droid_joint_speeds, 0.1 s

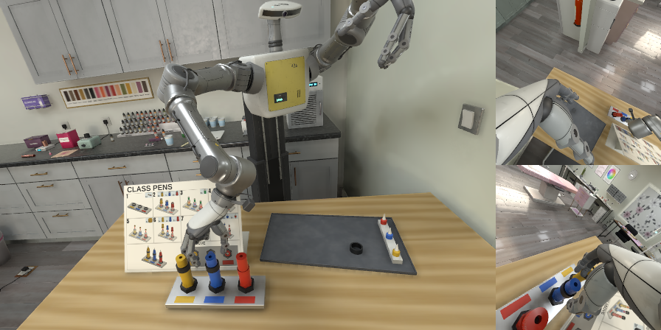R joints 75 72 -106 68 -106 72 -61, 596 -614 131, -1 0 -100, -14 -99 1, 56, tips 13 15 134, 26 87 135, 7 87 135, -11 43 71. L joints 110 2 -31 32 71 -101 81, 694 -204 586, -43 -54 -73, -79 -17 59, 104, tips 9 10 133, 25 -112 135, 6 -113 135, -11 -113 131. Torso joints 894. Base. Camera 1109 -708 593, -83 38 -40, 46 88 -12

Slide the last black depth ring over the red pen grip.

[0.31, 0.07, 0.04, 0.44, -0.10, 0.26, 0.04, 0.47, 0.000, 0.000, 0.000, 0.000, 0.000, 0.000, 0.000, 0.000, 0.000, 0.000, 0.000, 0.000, 0.02, -0.01, -0.01, -0.07, 0.01, 0.02, -0.04, 0.00, 0.000, 0.000, 0.000, 0.000, 0.000, 0.000, 0.000, 0.000, 0.000, 0.000, 0.000, 0.000, -0.001, 0.000, 0.000, 0.00]
